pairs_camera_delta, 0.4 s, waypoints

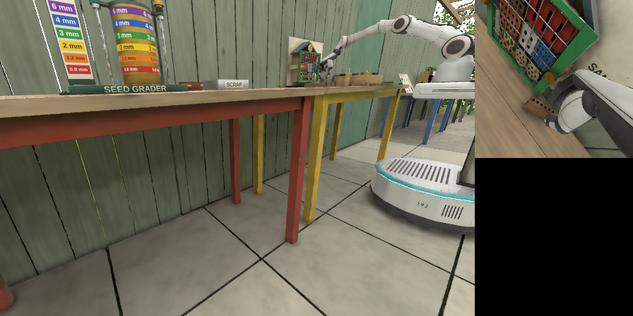R 766 -726 1763, 2 94 33, -86 -15 49, 32, tips 21 39 177, 34 93 178, 9 94 178, -14 57 94, -30 55 85. Base. Camera 807, -2 -94 -33

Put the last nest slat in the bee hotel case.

position x=+0 y=+9 z=+3 rotation rx=-0.1 ry=+0.2 rz=+0.0 grip=-1 thumb thumb_x=+0 thumb_y=+3 thumb_z=+0 index index_x=+0 index_y=-3 index_z=+0 middle middle_x=+0 middle_y=-2 middle_z=+0 ring ring_x=+0 ring_y=+0 ring_z=+0 little little_x=+0 little_y=+0 little_z=+0 | base forward=+0 left=+0 turn_left=+0.0
